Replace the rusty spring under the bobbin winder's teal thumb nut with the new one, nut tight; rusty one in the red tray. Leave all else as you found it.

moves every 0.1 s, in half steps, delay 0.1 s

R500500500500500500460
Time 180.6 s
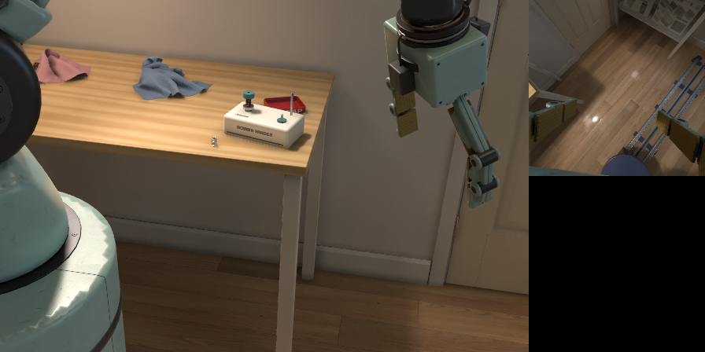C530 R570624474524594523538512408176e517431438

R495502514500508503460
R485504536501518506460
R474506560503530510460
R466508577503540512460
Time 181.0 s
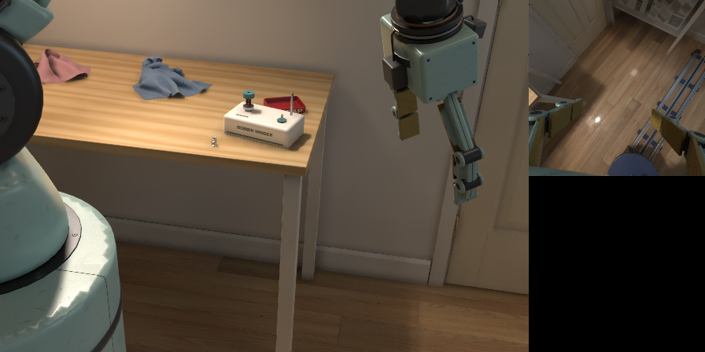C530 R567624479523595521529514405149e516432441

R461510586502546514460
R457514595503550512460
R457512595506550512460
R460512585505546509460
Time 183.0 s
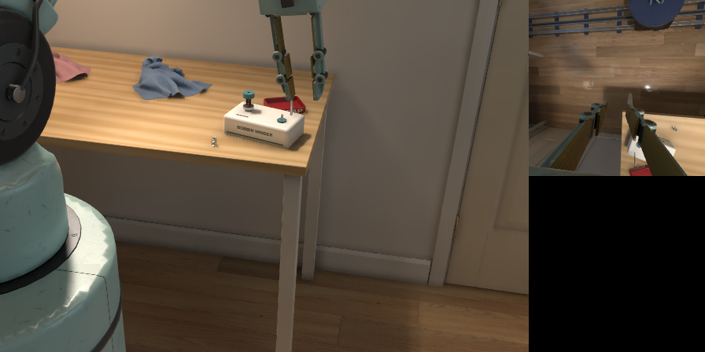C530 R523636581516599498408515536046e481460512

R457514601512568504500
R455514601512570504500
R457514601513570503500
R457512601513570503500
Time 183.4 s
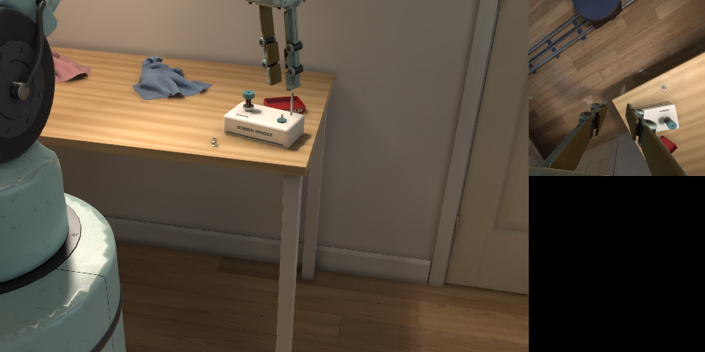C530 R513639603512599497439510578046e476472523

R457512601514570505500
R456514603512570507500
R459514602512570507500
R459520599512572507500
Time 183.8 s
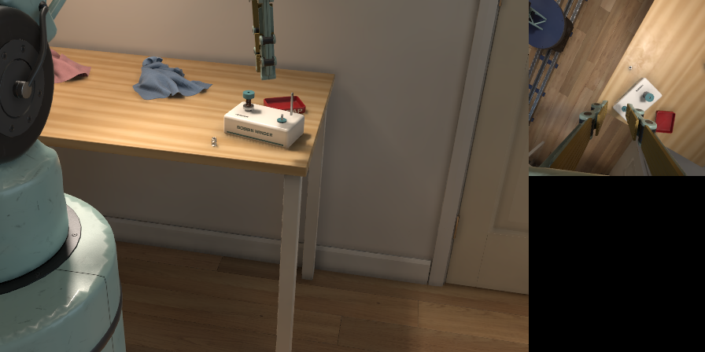C530 R503641625507600497487504599046e471486533

R462532592511574509500
R470540575508566509500
R482542552505550506500
R491530528505532504500
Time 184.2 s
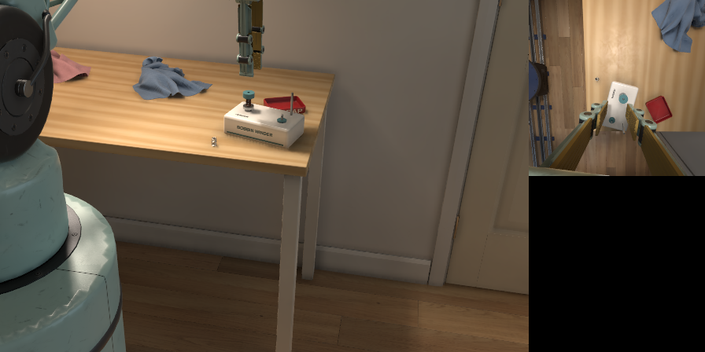C530 R495648643501600498538501593046e468505543

R499514512
R503502502506502502500
R503498500
hold
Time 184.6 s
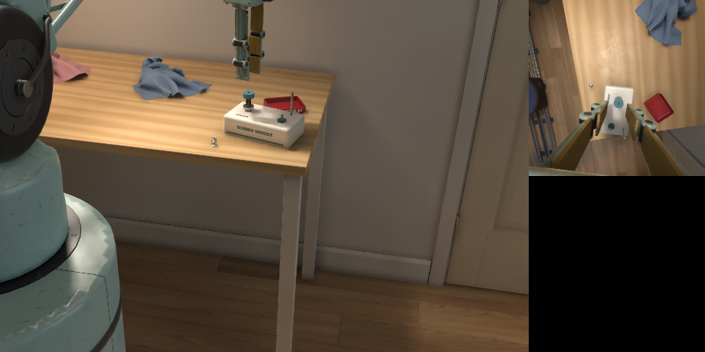C530 R495651645500600500547500588046e469511545

R500506500500508500500
R502512501500522500500
R500522503500542500500
R500528503500560500500
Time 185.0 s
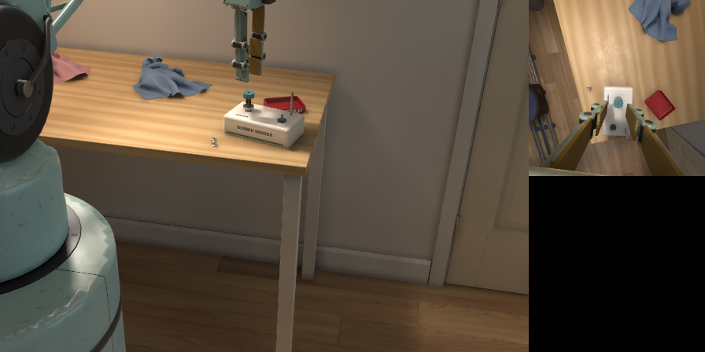C530 R495652645500600500557500583046e469511545

R499534504500570500500
R502534504500572500500
R500532503500572500500
R502532501501572498500
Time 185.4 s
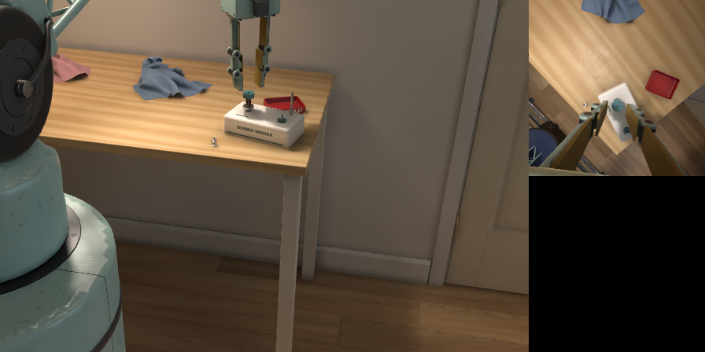C530 R495659646500600499590501543046e469517546

R500528500501564498500
R498522499500548500500
R500514500502530501500
hold
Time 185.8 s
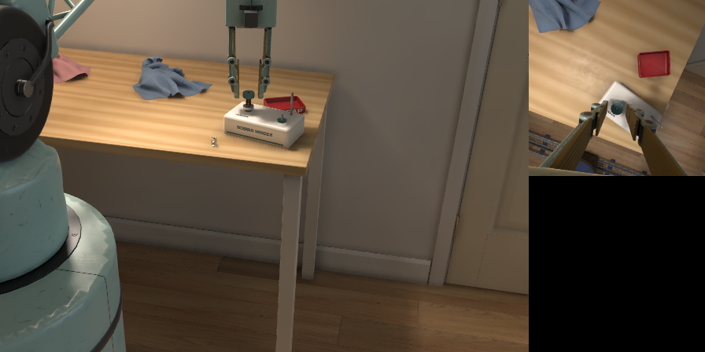C530 R495665646500600499600500502046e470521548

R500498500501502498500
hold
R500500500500500500500
R500500500500498500472
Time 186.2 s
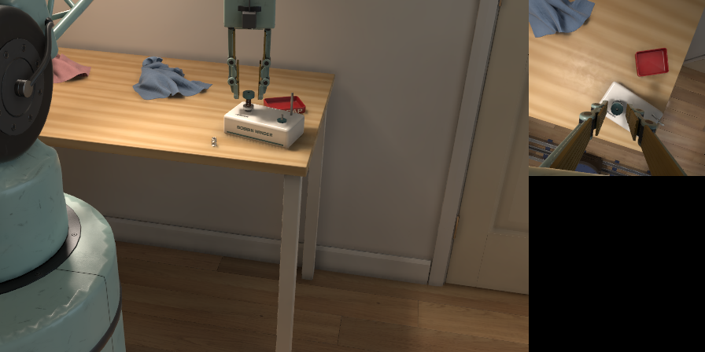C530 R495665646500600500600500499046e469520547

R499502502500494500500
R496500502500482500500
R499500502500464500500
R500500500500444500500
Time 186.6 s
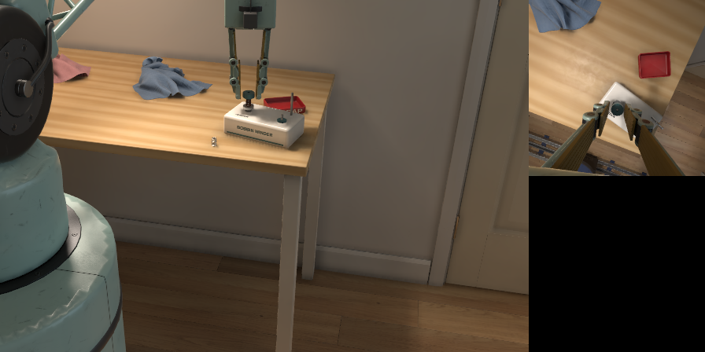C530 R495665647500600500600500509031e469521548

R500500500500428500500
R500500500500420500500
R500500500500418500500
R500500500500418500500
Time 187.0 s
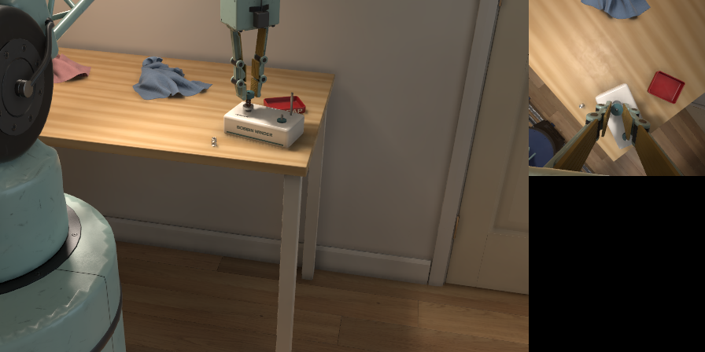C530 R495665647500600500581500559028e469521548

R500500500500418500500
R498500499500416500500
R498500499500416500500
R498500499500418500500
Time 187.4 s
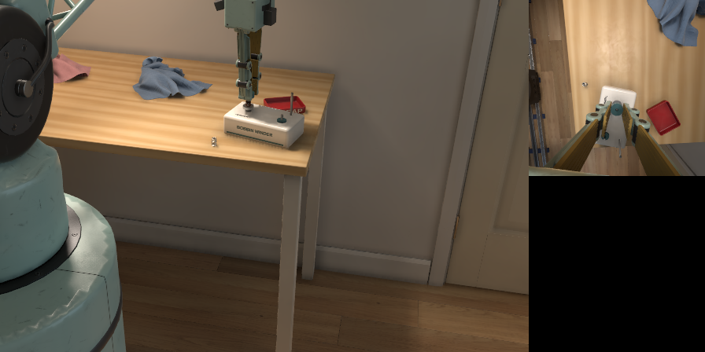C530 R495665647500600500531500595028e470521547

R498500499500418500500
R498500499500418500500
R498500499500418500500
R498500499500418500500
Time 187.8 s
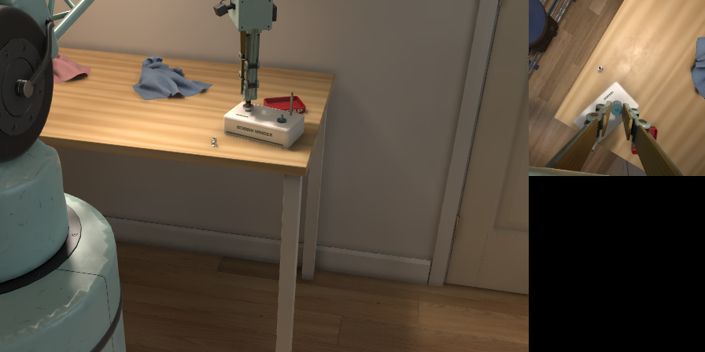C530 R495665647500600500470500595028e470521548

R498500499500418500500
R498500499500416500500
R498500499500416500500
R498500499500418500500
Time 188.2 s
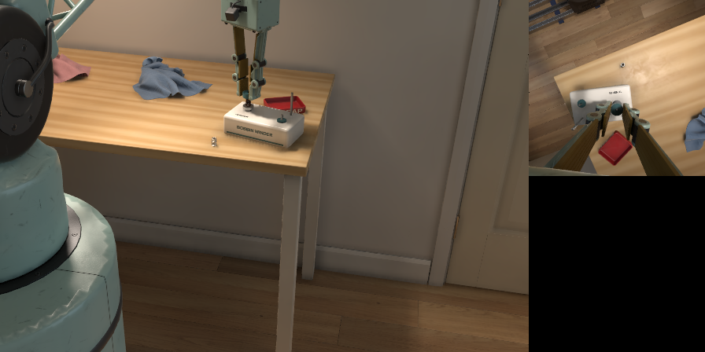C530 R495665647500600500419500559028e469521548

R498500499500418500500
R498500499500418500500
R498500499500416500500
R498500499500416500500
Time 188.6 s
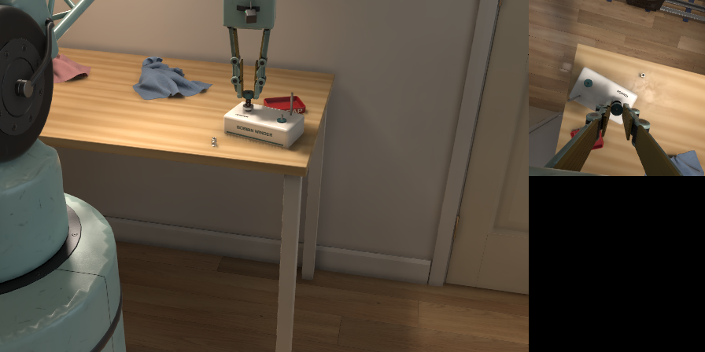C530 R495665647500600500400500502028e469521548

R498500499500418500500
R498500499500418500500
R498500499500418500500
R498500499500416500500
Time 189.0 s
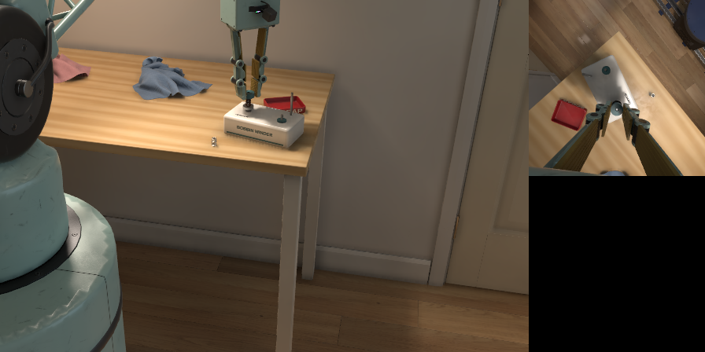C530 R495665647500600500418500443028e470521548

R500500500500416500500
R500500500500418500500
R498500499500418500500
R498500499500418500500
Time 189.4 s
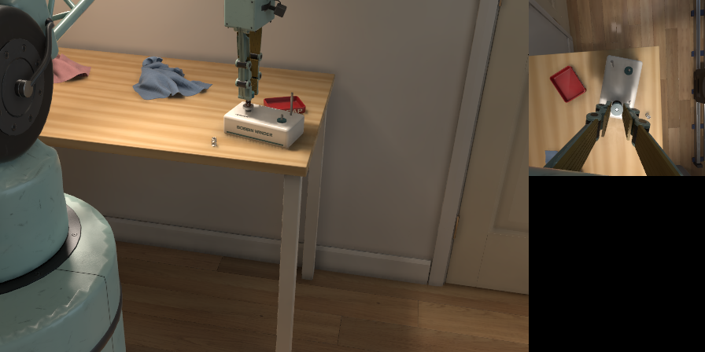C530 R495665647500600500467500405028e470521548

R500500500500418500500
R500500500500418500500
R500500500502416501500
R500500500502416501500
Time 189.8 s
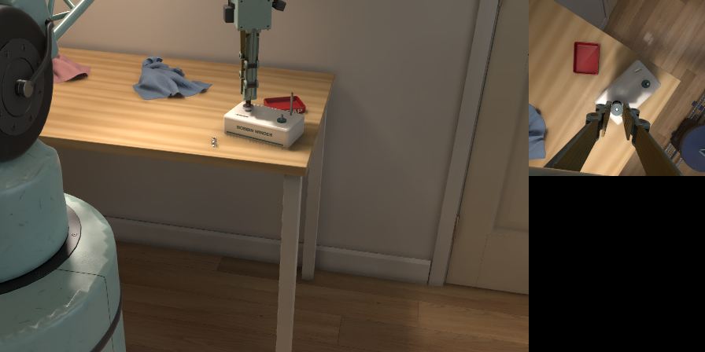C530 R495665647500600500529500404028e469521548

R500500500500418500500
R500500500500418500500
R500500500502418501500
R500500500500436500500
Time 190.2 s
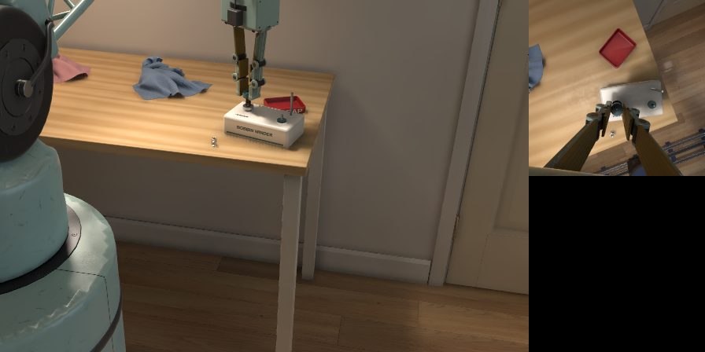C530 R495665647500600500579500439028e469521548

R500500500500468500500
hold
hold
R500500500500504500513
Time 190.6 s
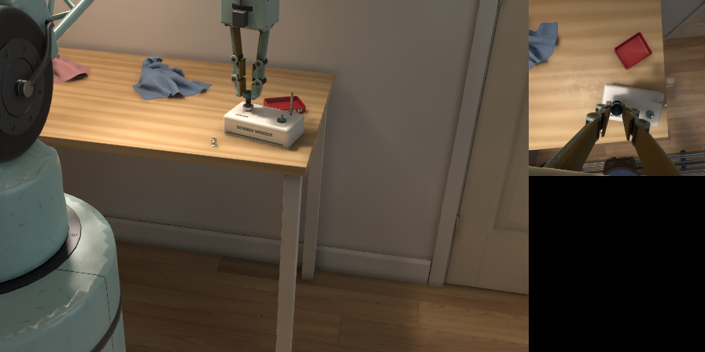C530 R495665647500600500591500458028e469521548

R500500500500510500500
R500500500500528500500
R500500500500546500500
R500500500500564500500
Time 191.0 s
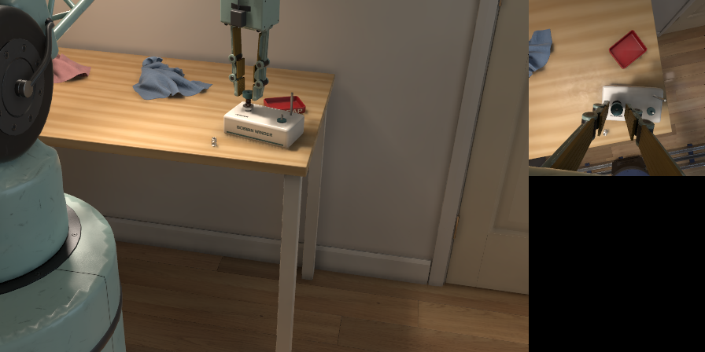C530 R495665647500600500583500445041e469521548

R500500500500574500500
R500500500500580500500
R500500500500580500500
R500500500500580500500
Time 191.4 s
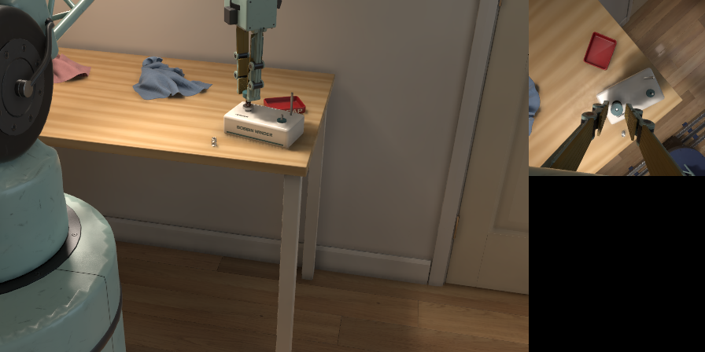C530 R495665647500600500541500409041e469521548

R500500500500578500500
R500500500500578500500
R500500500500580500500
R500500500500580500500
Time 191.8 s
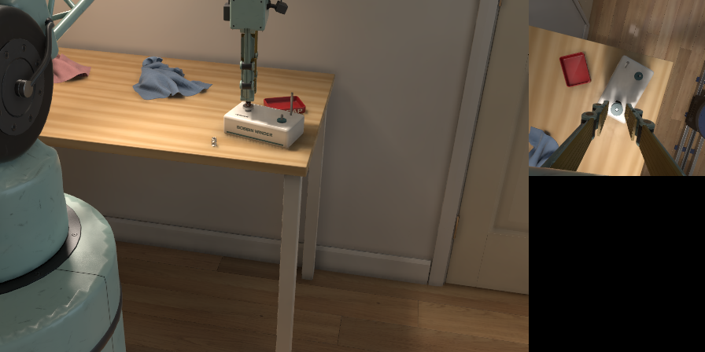C530 R495665647500600500483500401041e470521548

R500500500500578500500
R498500499500578500500
R498500499500580500500
R500500500500580500500
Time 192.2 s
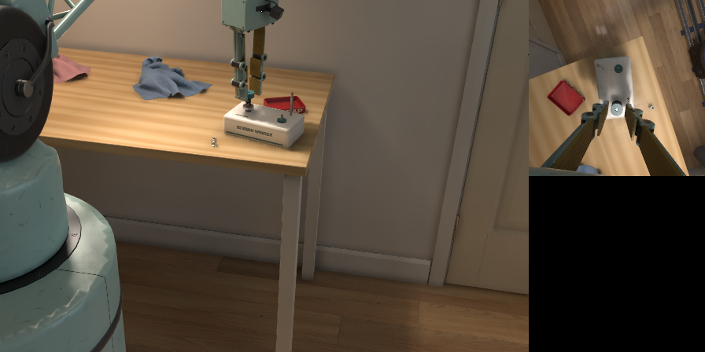C530 R495665646500600500431500428041e470521547

R500500500500580500500
R500500500500578500500
R500498500500578500500
R500500500499580502500
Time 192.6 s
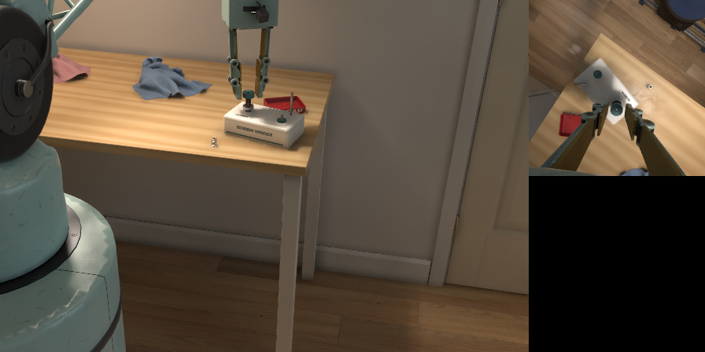C530 R495665646500600500402500480041e469520547

R500500500499580502500
R500502500500580500500
R500500500500578500500
R500498500500578500500
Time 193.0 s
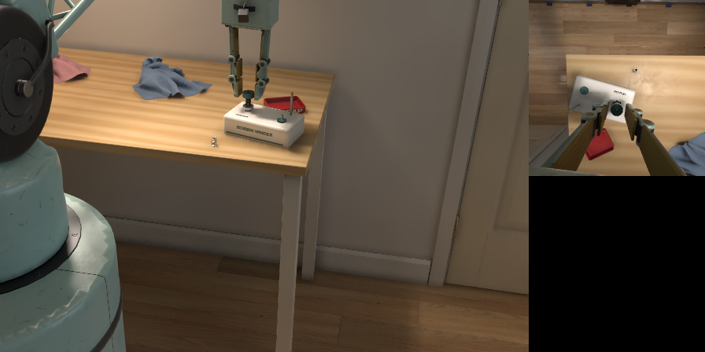C530 R495665646500600500408500539041e470521547

R500500500500580500500
R500500500500580500500
R500500500500578500500
R500500500500580500500
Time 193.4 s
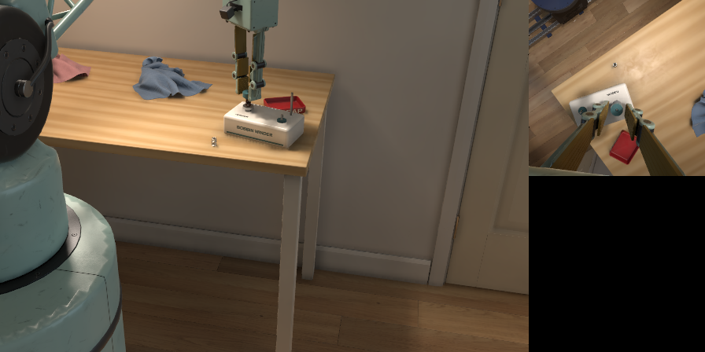C530 R495665647500600500446500584041e469520547

R500500500500580500500
R500500500500578500500
R500500500500578500500
R500498500500580500500
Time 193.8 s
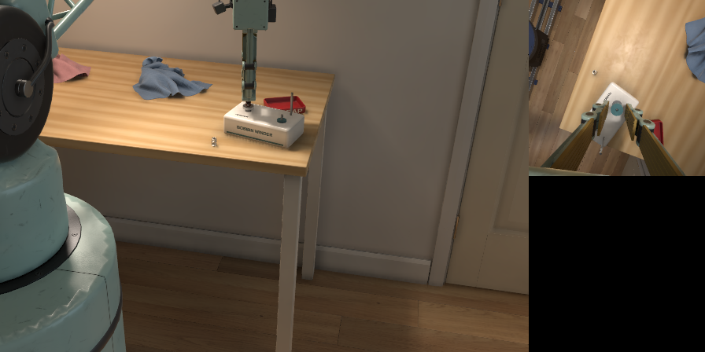C530 R495665646500600500503500600041e469520547

R500500500500580500500
R500500500500580500500
R500500500500578500500
R500500500500578500500
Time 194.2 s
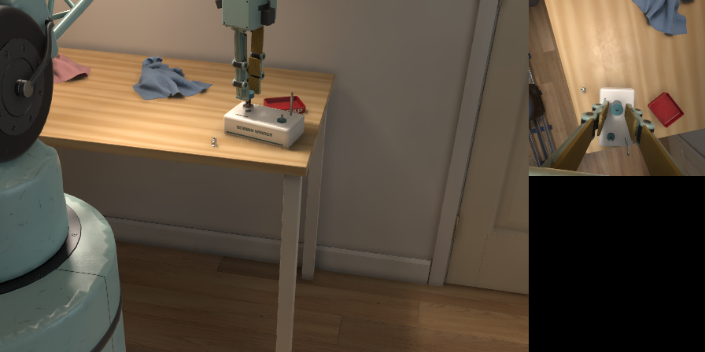C530 R495664646500600500559500581041e469520547

R500500500500578500500
R500500500500580500500
R500500500500580500500
R500500500500578500500
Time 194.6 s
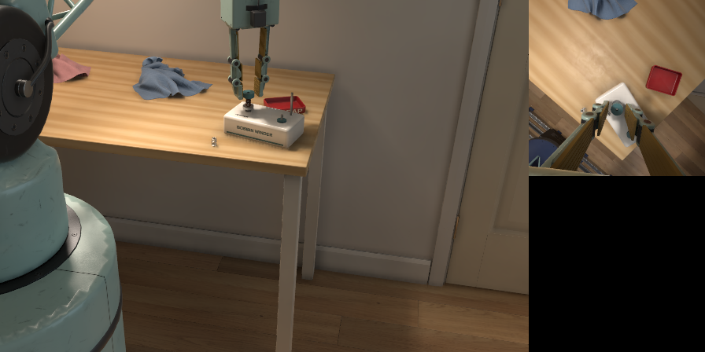C530 R495664646500600500594500533041e469521548

R500500500500568500500
R500500500500540500500
hold
hold
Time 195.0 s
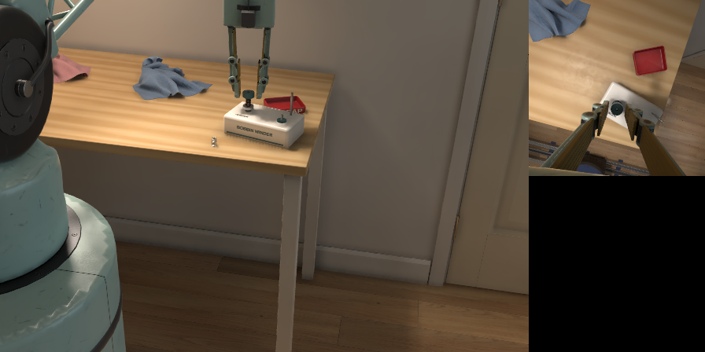C530 R495664646500600500600500494041e469521548

R500500500502496501477
R499500502502490501500
R500500500500472500500
R500500500500454500500
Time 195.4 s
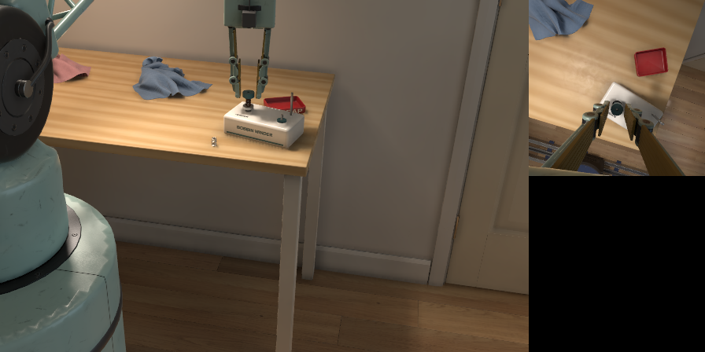C530 R495664647500600500600500500032e470520547

R498500499500436500500
R498500499500426500500
R498500499500422500500
R500500500500420500500
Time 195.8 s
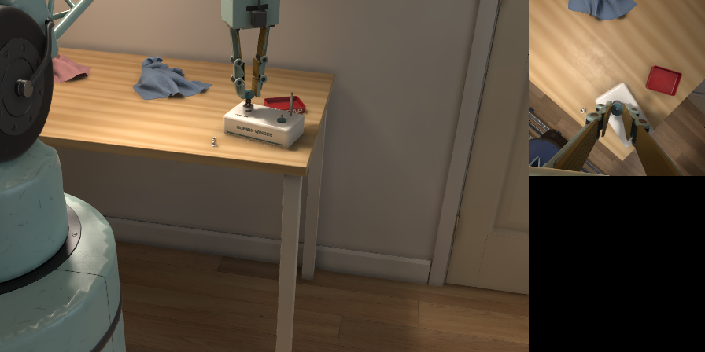C530 R495664647500600500588500547027e470520547

R500500500500420500500
R498500499500420500500
R498500499500420500500
R498500499500420500500
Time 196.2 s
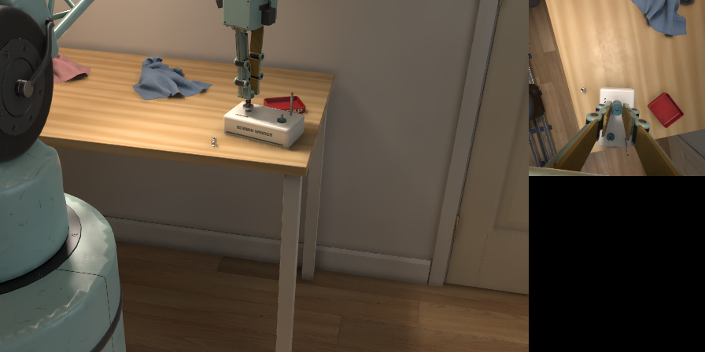C530 R495664647500600500546500589027e470520547

R498500499500422500500
R498500499500422500500
R498500499500420500500
R498500499500420500500
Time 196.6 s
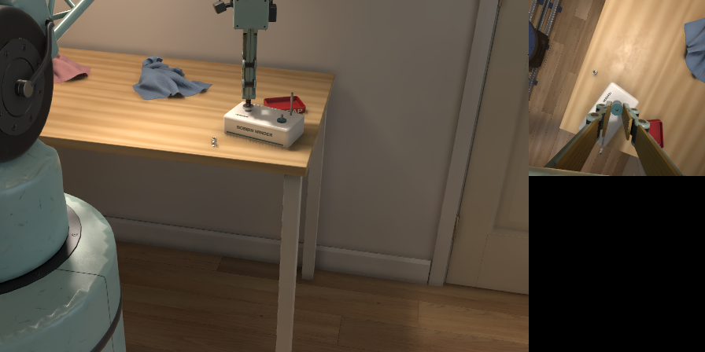C530 R495664647500600500488500599027e470521547

R498500499500420500500
R498500499500422500500
R498500499501422498500
R498500499501420498500
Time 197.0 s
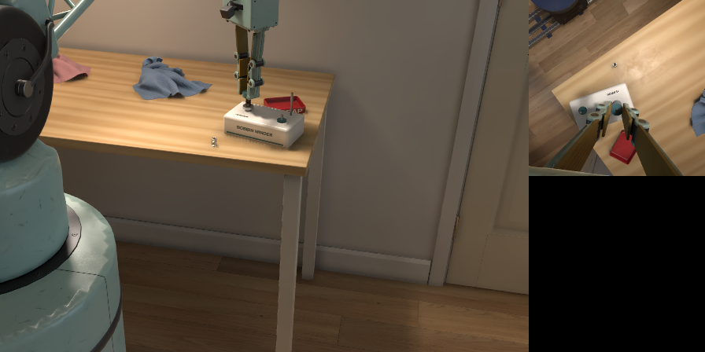C530 R495664647500600500434500575027e470521547

R498500499500420500500
R498500499500420500500
R498500499500420500500
R498500499500422500500
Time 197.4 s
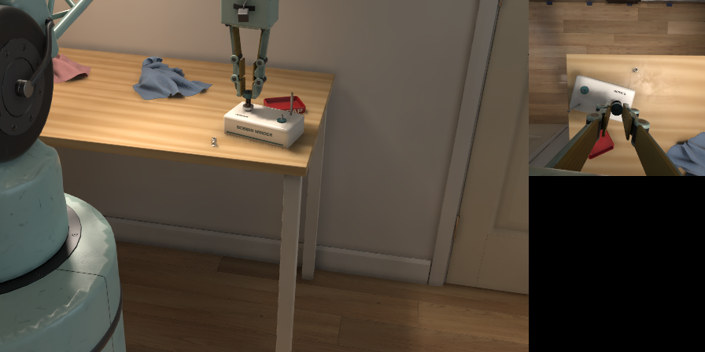C530 R495664647500600501403500524027e469520547

R498500499500422500500
R498500499498420499500
R498500499498420499500
R498500499500422500500
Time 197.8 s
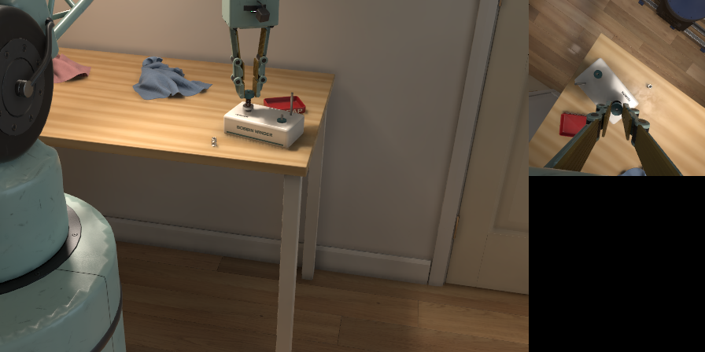C530 R495664647500600500406500465027e470520547

R498500499500422500500
R498500499500420500500
R498500499500420500500
R498500499500420500500
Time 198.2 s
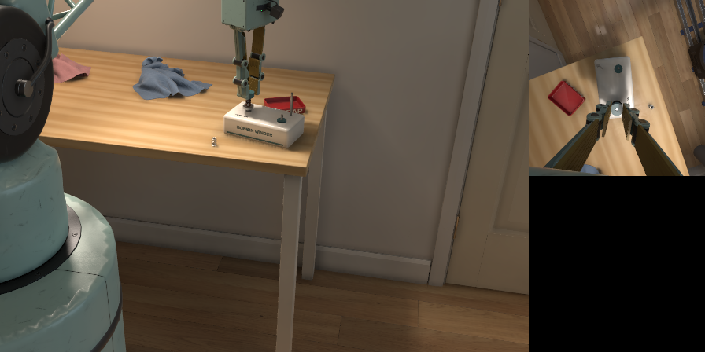C530 R495664647500600500442500419027e470520547

R498500499500420500500
R498500499500420500500
R498500499500420500500
R498500499501422498500
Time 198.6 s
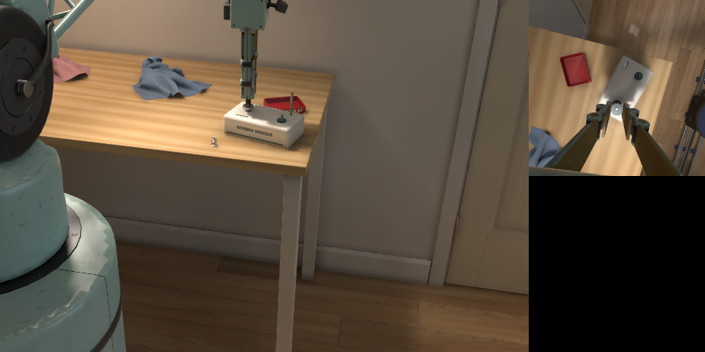C530 R495664647500600500498500400027e470521547

R498500499501422498500
R498500499500420500500
R498500499500420500500
R498500499500420500500
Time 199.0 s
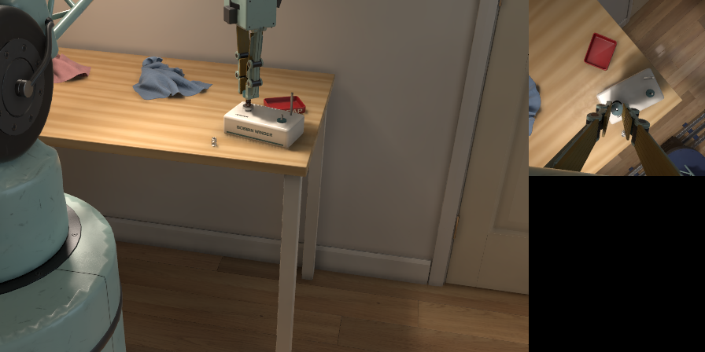C530 R495664647500600500555500417027e469520547

R500500500500422500500
R500500500500432500500
R500500500500460500500
hold
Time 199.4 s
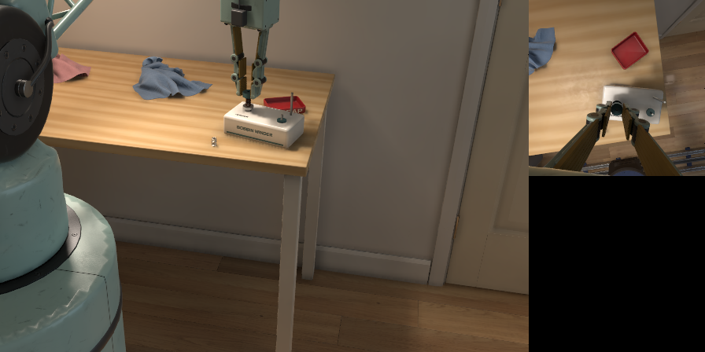C530 R495664647500600501590500456027e469520547

hold
R498500499500504500514
R498500499500510500500
R498500499499528502500
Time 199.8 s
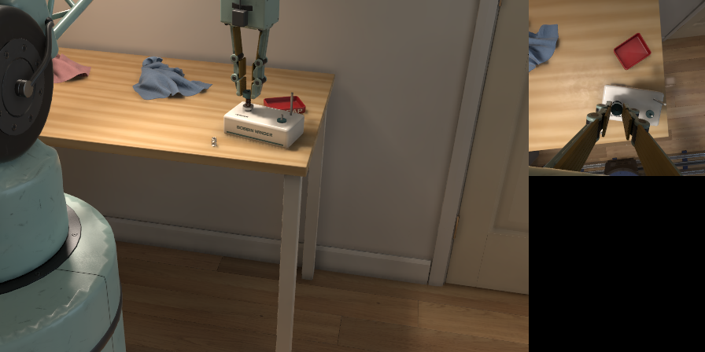C530 R495664647500600501590500456027e469520547

R500500500499546502500
R502500501500564500500
R500500500500574500500
R500500500500578500500
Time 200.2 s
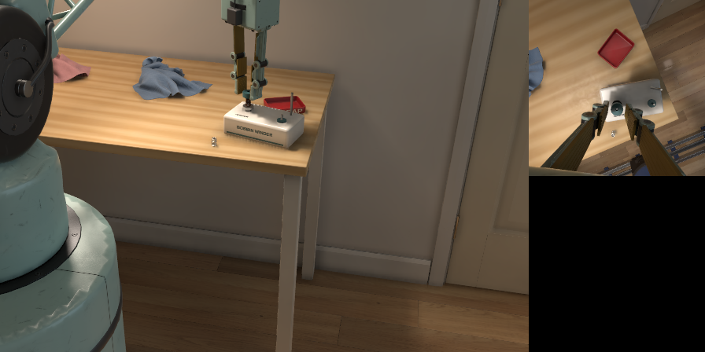C530 R495664646500600500567500426041e470520547

R500500500500580500500
R500500500500580500500
R500500500500580500500
R500500500500580500500
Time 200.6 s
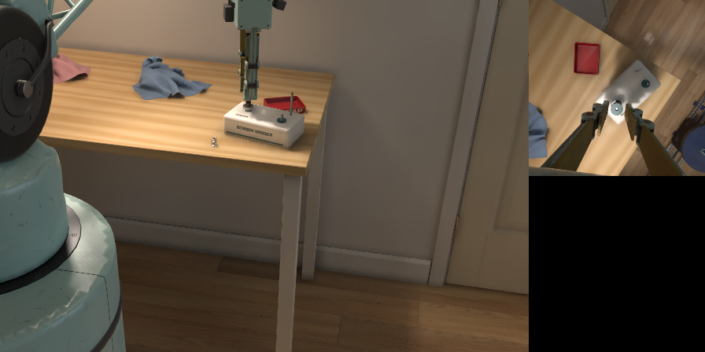C530 R495664646500600501513501401041e470520547

R500500500500578500500
R500500500500578500500
R500500500500580500500
R500500500499580502500
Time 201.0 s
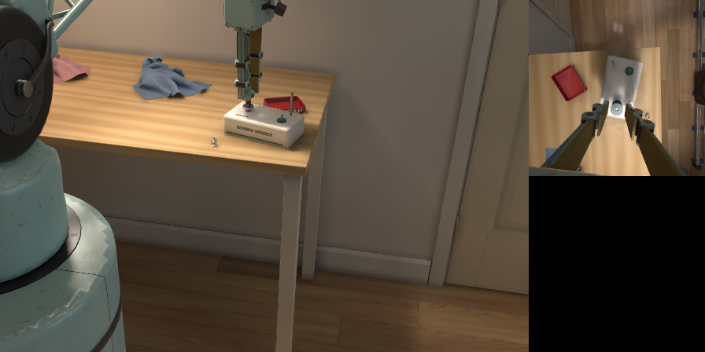C530 R495664646500600501455501411041e469520547

R500500500499578502500
R500502500500578500500
R500500500500580500500
R500498500500580500500
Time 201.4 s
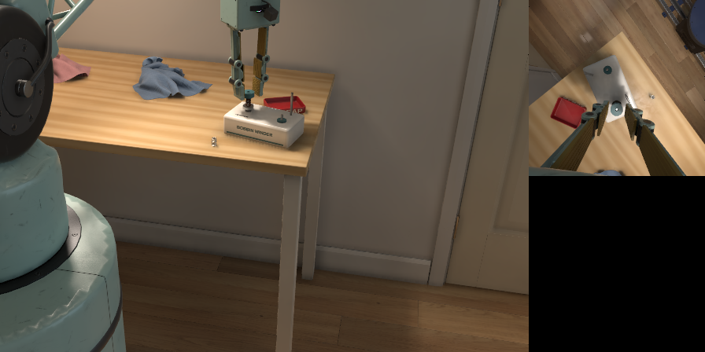C530 R495664646500600500412500452041e470520547

R500500500500578500500
R498500499500578500500
R500500500500580500500
R500500500499580502500
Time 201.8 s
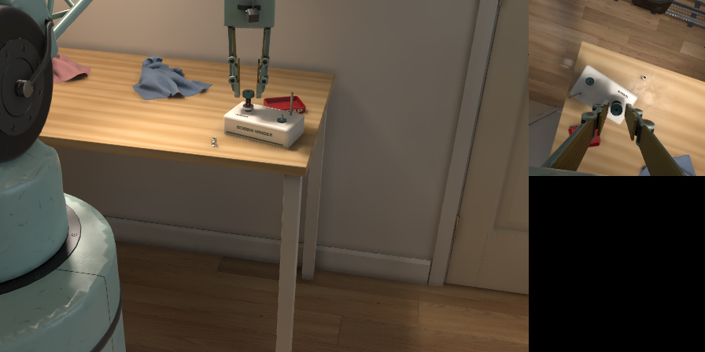C530 R495664646500600501400500510041e469520547

R499500502499580502500
R500500500500578500500
R500502500500578500500
R500500500500580500500
